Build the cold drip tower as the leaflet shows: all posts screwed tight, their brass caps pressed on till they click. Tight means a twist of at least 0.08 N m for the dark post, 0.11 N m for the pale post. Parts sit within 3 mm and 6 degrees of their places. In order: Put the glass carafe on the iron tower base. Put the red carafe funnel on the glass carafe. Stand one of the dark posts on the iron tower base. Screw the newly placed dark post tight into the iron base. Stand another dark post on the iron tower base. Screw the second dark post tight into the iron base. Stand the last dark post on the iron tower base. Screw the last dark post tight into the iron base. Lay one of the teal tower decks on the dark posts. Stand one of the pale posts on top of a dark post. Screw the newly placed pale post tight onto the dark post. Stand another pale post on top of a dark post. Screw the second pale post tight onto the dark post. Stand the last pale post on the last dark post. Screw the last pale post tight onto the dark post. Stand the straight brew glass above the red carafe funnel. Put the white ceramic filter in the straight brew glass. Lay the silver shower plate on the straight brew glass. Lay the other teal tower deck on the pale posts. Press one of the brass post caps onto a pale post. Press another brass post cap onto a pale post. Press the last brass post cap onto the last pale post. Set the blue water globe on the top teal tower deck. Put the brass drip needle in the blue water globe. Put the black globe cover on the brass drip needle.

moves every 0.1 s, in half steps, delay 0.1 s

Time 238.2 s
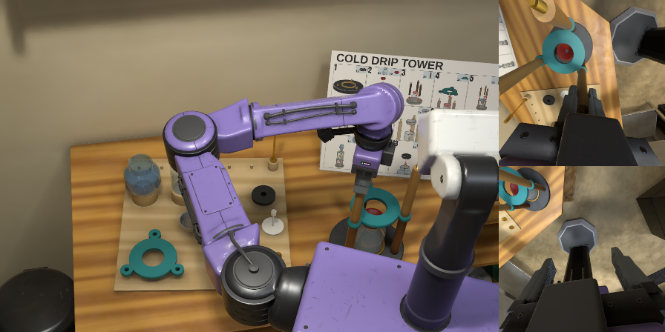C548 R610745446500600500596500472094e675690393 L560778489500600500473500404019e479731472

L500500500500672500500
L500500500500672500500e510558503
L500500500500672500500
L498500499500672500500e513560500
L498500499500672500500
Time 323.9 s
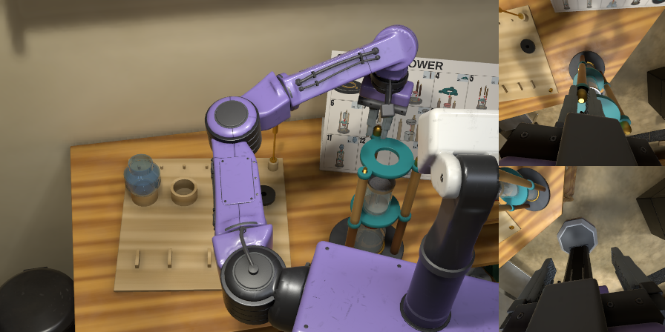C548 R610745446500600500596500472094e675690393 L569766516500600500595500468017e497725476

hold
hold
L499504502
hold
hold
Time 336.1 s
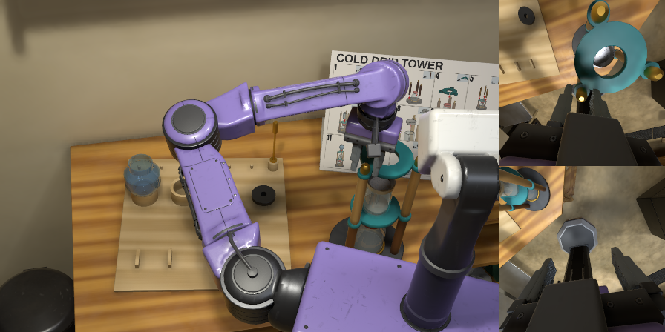C548 R610745446500600500596500472094e675690393 L560764489500600500594500467031e479723471

hold
hold
hold
hold
L500500500
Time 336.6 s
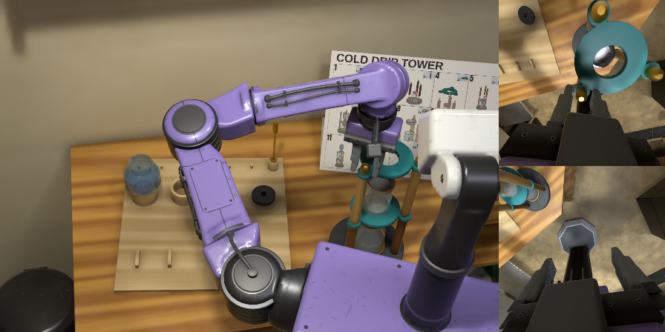C548 R610746446500600500596500473094e675690393 L560765489500600500595500467031e479723471

hold
L499494502
L500480500e503494500
L493456502503500500500e497484495
L481430508504500498500e489472489
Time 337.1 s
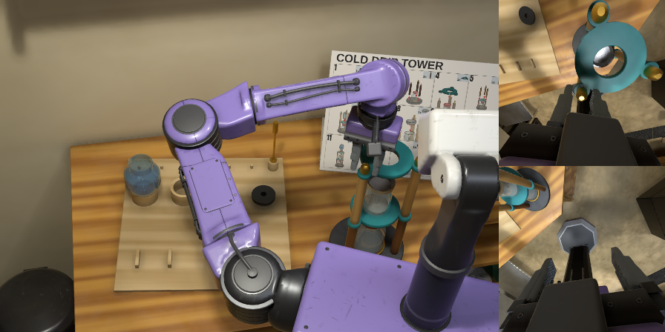C548 R610745446500600500596500472094e675690393 L560763490500600500595500467031e479722471

L454432520508500496504e468478480
L419464533510498497500e433502468
L390508543511498496504e410532460
L371542551510498497500e396556452
L364558554510500497503
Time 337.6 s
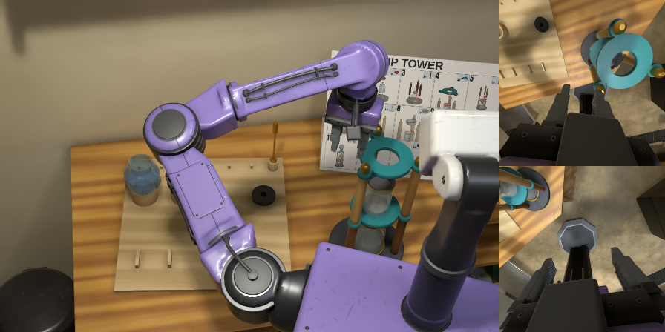C548 R610745446500600500596500472094e675690393 L549756494502600505595499468039e472721467

L363566555511500499500
L364566554511500499504
L365566552511500499500
L364566551510500497504
L363568553510500497500
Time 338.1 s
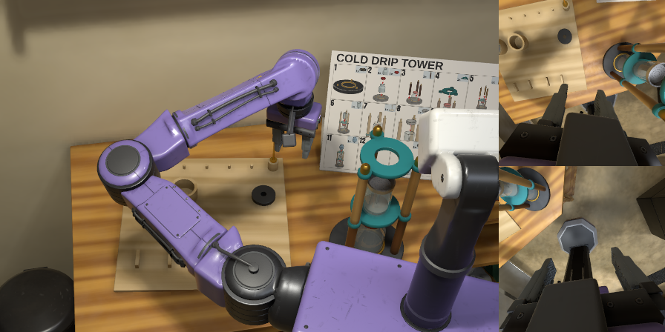C548 R610745446500600500596500472094e675690393 L523768505505599512595499468050e454731455

L361568554510498497503
L363568555511498499500
L364566554512498497504
L364566554512500497500
L363566553512500497504
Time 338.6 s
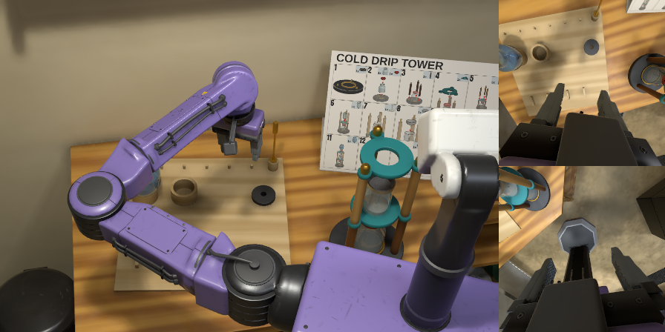C548 R610745446500600500596500472094e675690393 L498781515507598518595499468057e443736441

L363564553511500499500
L363566553511500499503
L364566554511498496500
L364566554511498496504
L364566554511498496500
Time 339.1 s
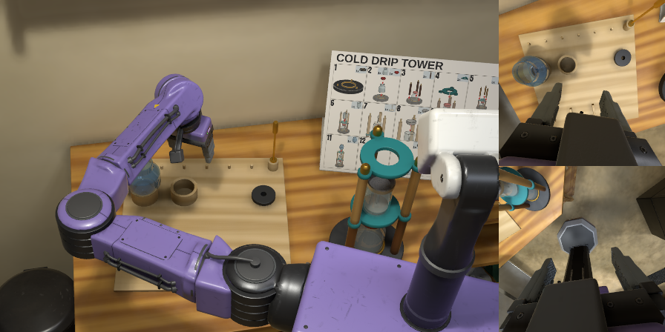C548 R610745446500600500596500472094e675690393 L472794525509597525595499468068e439737433

L367564553512500497504
L374560551511500499500
L392550545511500499504
L417538534
L449524523506498499500
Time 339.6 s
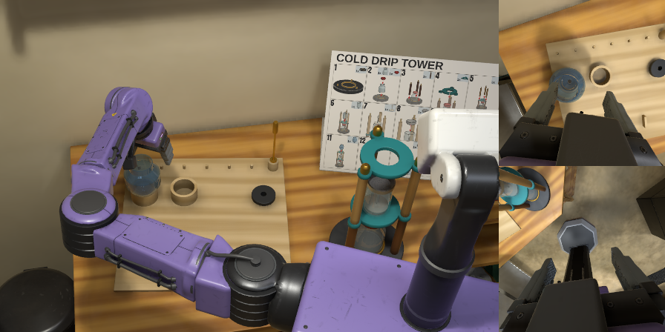C548 R610745446500600500596500472094e675690393 L448805534511595531595499468076e439739434

L475512513
hold
hold
L499500502
hold
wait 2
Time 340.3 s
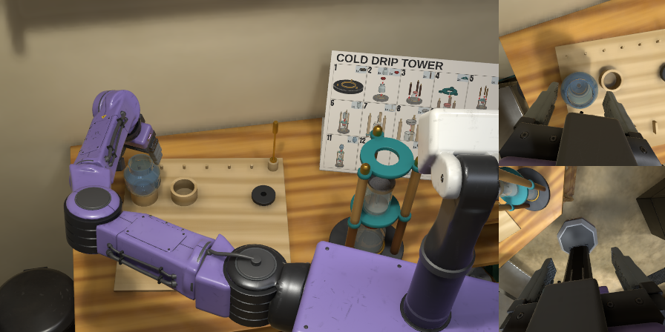C548 R610745446500600500596500472094e675690393 L443808537511594532595500469076e440739436

L500506500
L502514501
L502530501
L502540501
L502542501
L500534500
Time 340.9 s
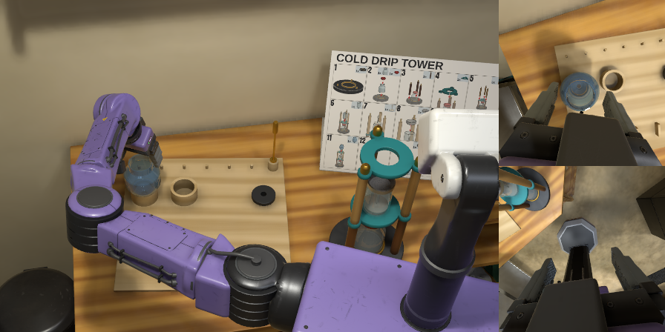C548 R610745446500600500596500472094e675690393 L443810537511594532595500469076e441740437

L500522500
hold
hold
hold
L500500500500500500473
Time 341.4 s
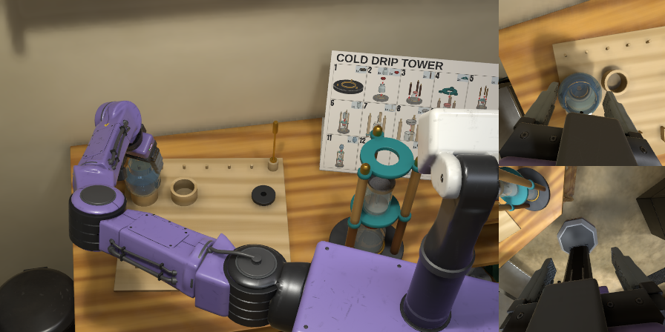C548 R610745446500600500596500472094e675690393 L443815537511594532595500469076e441740438

hold
hold
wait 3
L500488500500500500490
L500472500
L501446498
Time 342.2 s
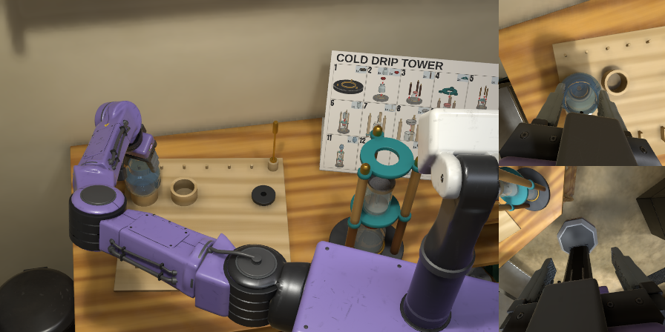C548 R610745446500600500596500472094e675690393 L443815537511594532595500469055e441740438

L507422498
L530406488
L558400477
L584402467
L605408460
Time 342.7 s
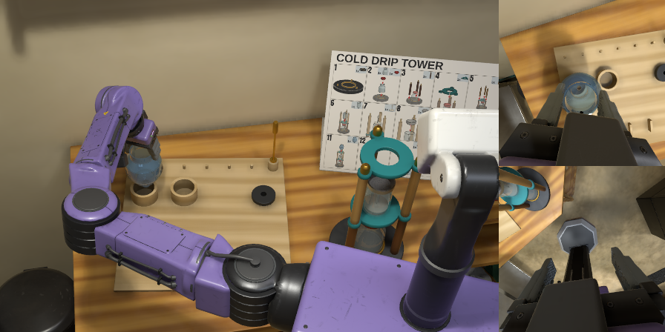C548 R610745446500600500596500472094e675690393 L446802536511594532595500469055e440738435

L616412456
L620414454
L623416454500502500500
L623416454
L624416452
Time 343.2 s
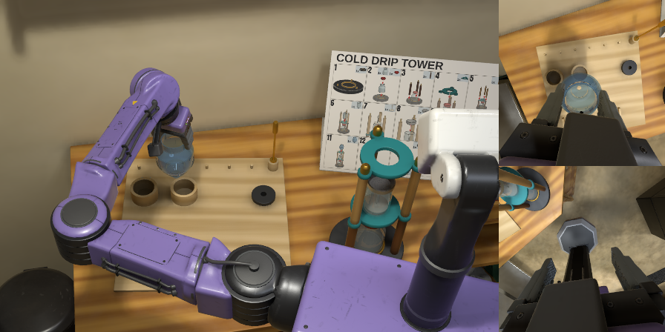C548 R610745446500600500596500472094e675690393 L467786528510594533595500469055e437737429

L624416452
L624416452
L624416452
L624416452
L624416452
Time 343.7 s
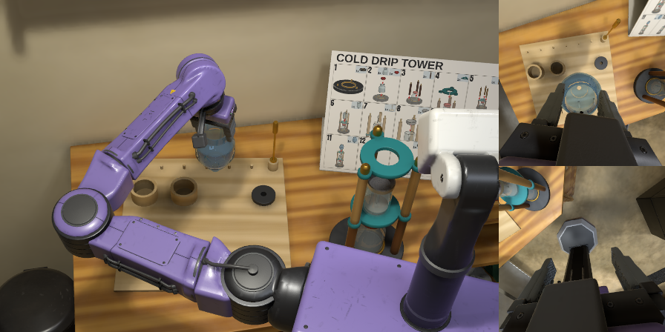C548 R610745446500600500596500472094e675690393 L489770519511594533595500469055e439735432

L624416452e530478559
L625416453
L625416453
L624416455
L623416454
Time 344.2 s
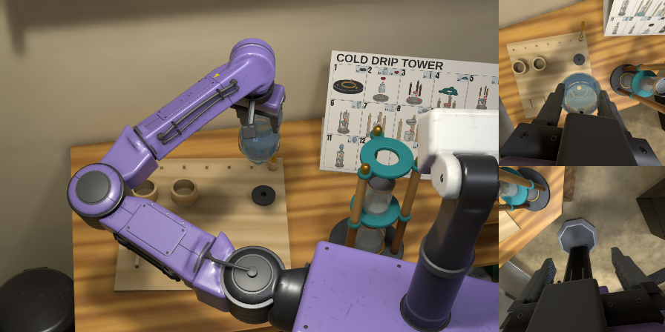C548 R610745446500600500596500472094e675690393 L512755511511594532595500469055e445731443

L623416454
L621418452501502498500e576436562
L623420454e581436558
L628426460e593436557
L635436471
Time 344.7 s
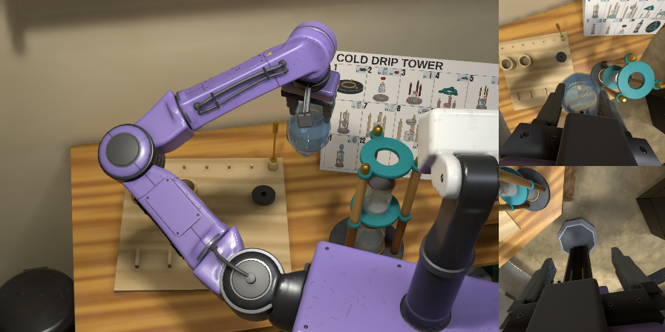C548 R610745446500600500596500472094e675690393 L535739502511594532595500468055e457720456

L644452485
L646470498e623448548
L639490510e619466542
L623508515e610484538
L589524513
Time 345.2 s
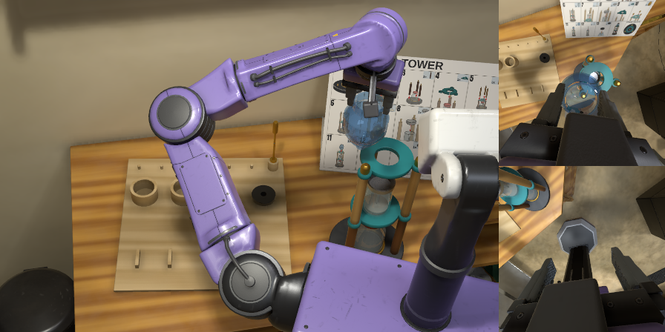C548 R610745446500600500596500472094e675690393 L561730499511594532595500468055e478708466

L554530509
L525526504
hold
L500506500
hold
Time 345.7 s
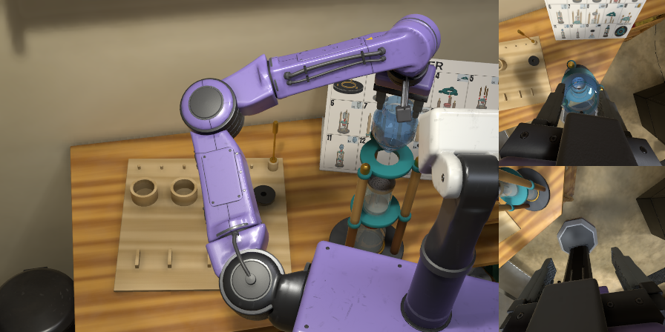C548 R610745446500600500596500472094e675690393 L573735501511594533595500468055e488709469

hold
hold
L500510500
L500520500499500502500
L500538500
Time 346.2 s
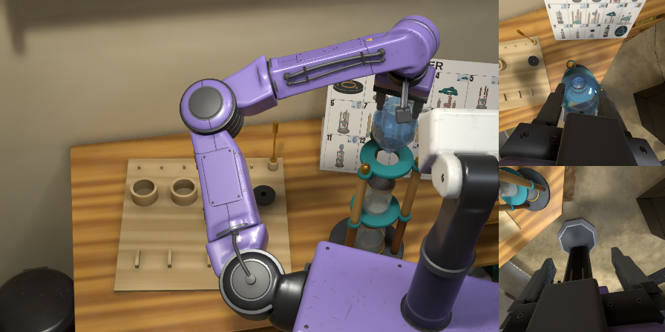C548 R610745446500600500596500472094e675690393 L573735501511594533595500468055e488709469

L502550501e495528509
L500552500
L500548500
L498538499
L498532499
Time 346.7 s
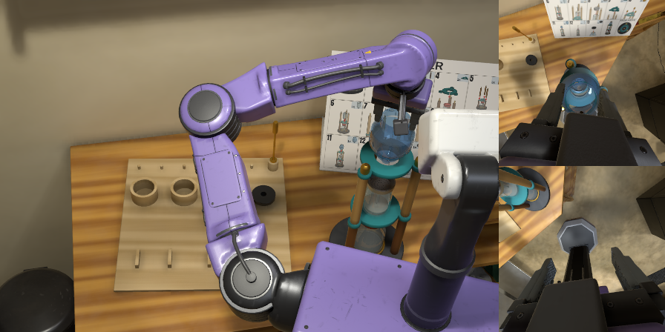C548 R610746446500600500596500472094e675690393 L573743501511594532595500468055e487713471

hold
L501520498
hold
hold
hold
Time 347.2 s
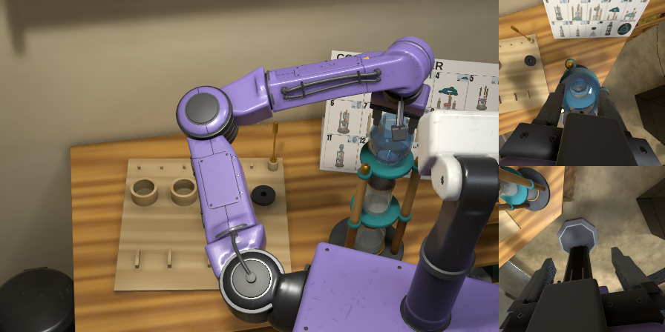C548 R610745445500600500596500472094e675690393 L573745501512594533595500468055e486714471

hold
L501514498
L501506498
L501490498
L501476498
L500468497e507486498
L500464497
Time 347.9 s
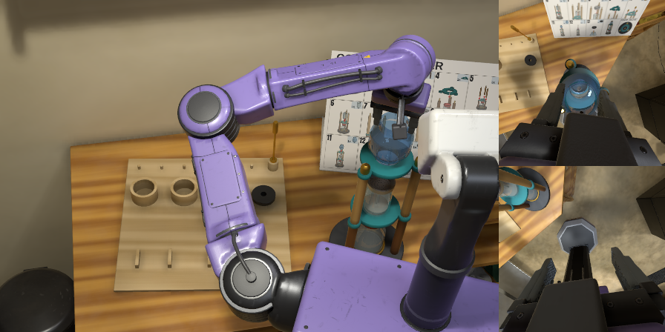C548 R610746446500600500596500472094e675690393 L573745502511594532595500468055e487713470

hold
hold
hold
hold
L500498500
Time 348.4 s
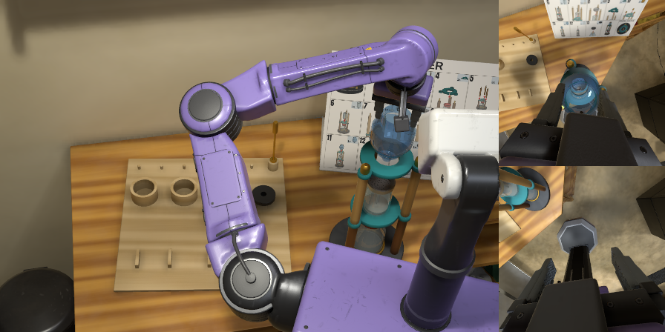C548 R610745446500600500596500472094e675690393 L573740501511594532595500468055e487712470

hold
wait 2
L499512502
L500522503
L500524503
hold
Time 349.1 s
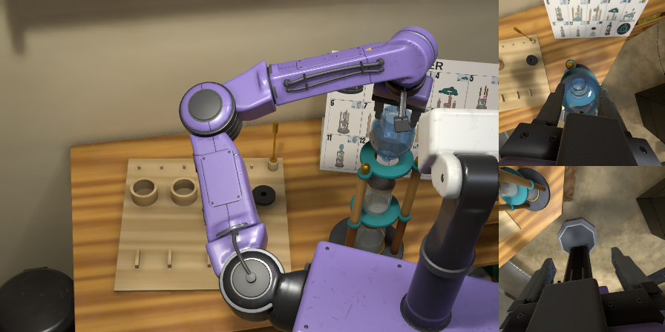C548 R610745446500600500596500472094e675690393 L573741502511594532595500468055e487712470

hold
hold
hold
L498504499
L500510500
L500516500
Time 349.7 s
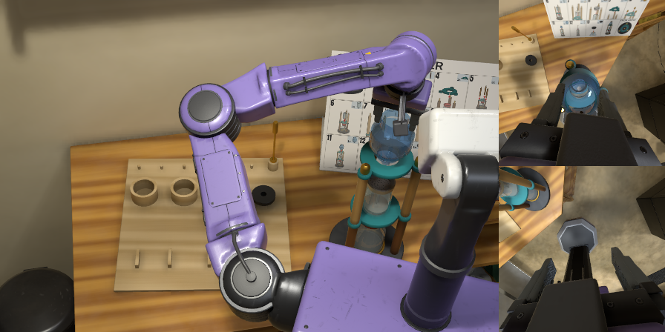C548 R610745446500600500596500472094e675690393 L573744502511594532595500468055e487713471

L501518498
L501518498
L500516497
L498512499
hold
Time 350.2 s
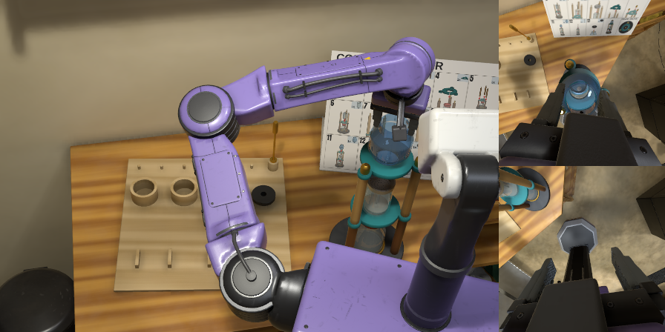C548 R610745446500600500596500472094e675690393 L573747502511594532595500468055e487714471

hold
hold
L500500500500500500513
hold
hold
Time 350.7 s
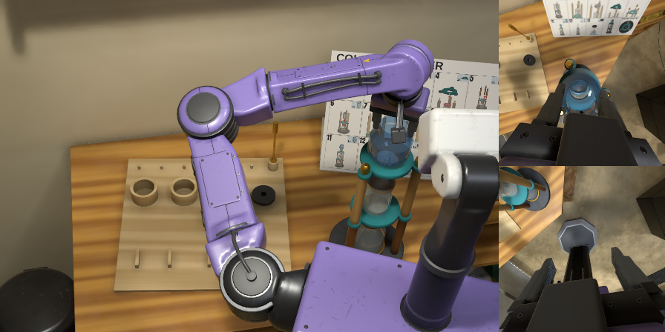C548 R610745446500600500596500472094e675690393 L573748502511594532595500468055e486715471

hold
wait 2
L501488498e504500501
L500472500e506494499
L499444504e509478495
L495424516500500500496e512468491
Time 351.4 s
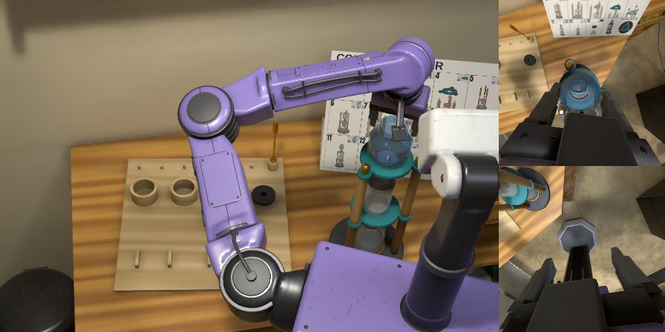C548 R610745446500600500596500472094e675690393 L573746502511594532595500468068e486715471

L481438546e507482495
L470474578500500500491e499512504
L460524603
L457562614500500500488
L454586614
